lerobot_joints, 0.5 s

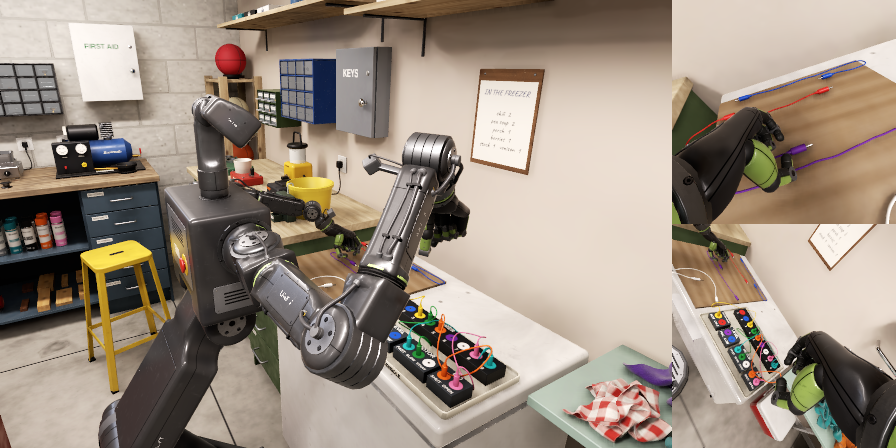R joints 103 94 -53 111 114 -99 -2, 302 -401 368, 0 0 -100, 87 49 0, 12, tips 18 28 107, 17 66 108, 6 44 74, -10 40 66, -21 39 60. L joints 65 62 -81 89 80 -33 36, 560 280 28, 0 -42 -91, -100 -1 0, 12, tips 18 -28 106, 18 -66 108, 7 -44 74, -10 -40 66, -22 -39 59. Torso joints 429. Base. Camera -212 -937 686, 47 81 -34, 86 -50 0
{"right_j1.pos": 103.3, "right_j2.pos": 93.8, "right_j3.pos": -53.3, "right_j4.pos": 111.0, "right_j5.pos": 114.2, "right_j6.pos": -99.1, "right_j7.pos": -2.2, "right_grip.pos": 12, "right_thumb_x.pos": 17.6, "right_thumb_y.pos": 28.1, "right_thumb_z.pos": 106.8, "right_index_x.pos": 17.4, "right_index_y.pos": 65.8, "right_index_z.pos": 107.9, "right_middle_x.pos": 6.1, "right_middle_y.pos": 43.6, "right_middle_z.pos": 73.9, "right_ring_x.pos": -10.0, "right_ring_y.pos": 40.0, "right_ring_z.pos": 66.2, "right_little_x.pos": -21.2, "right_little_y.pos": 38.8, "right_little_z.pos": 59.9, "left_j1.pos": 65.0, "left_j2.pos": 61.9, "left_j3.pos": -80.9, "left_j4.pos": 89.1, "left_j5.pos": 79.6, "left_j6.pos": -33.3, "left_j7.pos": 36.3, "left_grip.pos": 12, "left_thumb_x.pos": 17.5, "left_thumb_y.pos": -28.1, "left_thumb_z.pos": 106.3, "left_index_x.pos": 17.6, "left_index_y.pos": -65.8, "left_index_z.pos": 107.9, "left_middle_x.pos": 6.5, "left_middle_y.pos": -43.6, "left_middle_z.pos": 74.0, "left_ring_x.pos": -9.7, "left_ring_y.pos": -40.0, "left_ring_z.pos": 65.8, "left_little_x.pos": -21.6, "left_little_y.pos": -39.5, "left_little_z.pos": 59.1, "t1.pos": 429.1, "forward.pos": 0.0, "left.pos": 0.0, "turn_left.pos": 0.0}

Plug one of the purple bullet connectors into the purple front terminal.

{"right_j1.pos": 103.3, "right_j2.pos": 93.8, "right_j3.pos": -53.3, "right_j4.pos": 111.0, "right_j5.pos": 114.2, "right_j6.pos": -99.1, "right_j7.pos": -2.2, "right_grip.pos": 12, "right_thumb_x.pos": 17.5, "right_thumb_y.pos": 27.5, "right_thumb_z.pos": 106.7, "right_index_x.pos": 17.5, "right_index_y.pos": 65.7, "right_index_z.pos": 108.2, "right_middle_x.pos": 6.5, "right_middle_y.pos": 43.2, "right_middle_z.pos": 74.0, "right_ring_x.pos": -10.1, "right_ring_y.pos": 40.1, "right_ring_z.pos": 65.4, "right_little_x.pos": -20.8, "right_little_y.pos": 38.8, "right_little_z.pos": 59.8, "left_j1.pos": 63.3, "left_j2.pos": 59.6, "left_j3.pos": -81.2, "left_j4.pos": 87.2, "left_j5.pos": 80.1, "left_j6.pos": -31.8, "left_j7.pos": 33.9, "left_grip.pos": 12, "left_thumb_x.pos": 18.0, "left_thumb_y.pos": -28.0, "left_thumb_z.pos": 106.6, "left_index_x.pos": 18.1, "left_index_y.pos": -65.7, "left_index_z.pos": 107.8, "left_middle_x.pos": 6.5, "left_middle_y.pos": -44.0, "left_middle_z.pos": 73.6, "left_ring_x.pos": -9.8, "left_ring_y.pos": -40.2, "left_ring_z.pos": 65.1, "left_little_x.pos": -21.3, "left_little_y.pos": -39.6, "left_little_z.pos": 58.3, "t1.pos": 429.0, "forward.pos": 0.0, "left.pos": 0.0, "turn_left.pos": 0.0}
